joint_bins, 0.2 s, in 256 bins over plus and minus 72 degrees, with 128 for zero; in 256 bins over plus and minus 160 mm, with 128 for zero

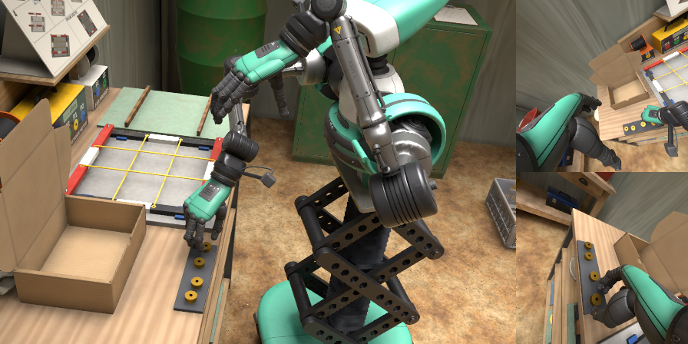R joints 94 -5 -92 81 56 -64 55, 467 232 900, 0 -1 -100, 78 62 0, 31, tips 15 24 124, 24 70 125, 7 70 125, -10 41 65, -22 39 59. L joints 116 67 -48 104 88 -114 34, 413 323 1268, 0 0 -100, -100 0 0, 96, tips 15 12 123, 21 -106 124, 4 -106 125, -13 -107 122, -28 -104 102. Torso joints 220. Base. Camera 589 1151 1701, -20 -81 -55, -98 18 9

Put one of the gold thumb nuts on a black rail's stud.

125 128 128 128 125 128 128 83 128 128 128 128 128 128 128 128 128 128 128 128 128 128 128 128 128 128 128 128 128 128 255 128 128 128 128 128 128 128 128 128 128 128 128 128 128 128 129 128 128 128
